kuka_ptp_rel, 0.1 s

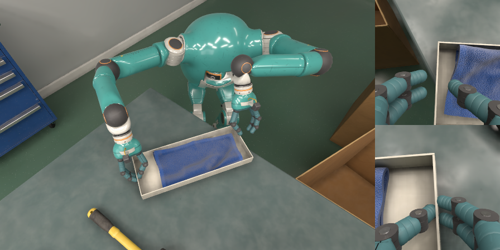R joints 114 89 -61 81 -86 72 -83, 688 -396 33, 46 13 -88, 24 -97 -1, 0, tips 0 -9 145, 12 7 147, -12 7 146. L joints 146 44 -76 96 -96 100 6, 574 6 96, 45 11 -89, 25 -97 1, 26, tips 0 22 146, 12 -21 147, -12 -21 146. Torso joints 209. Camera 1039 -243 773, -60 5 -80, 9 100 -1

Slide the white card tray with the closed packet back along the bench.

R: PTP_REL {A1 0.05, A2 -0.03, A3 0.00, A4 0.05, A5 -0.07, A6 0.05, A7 0.09}
L: PTP_REL {A1 -0.69, A2 1.38, A3 0.50, A4 1.75, A5 -0.44, A6 -1.10, A7 0.88}
L: GRIP(25.4)
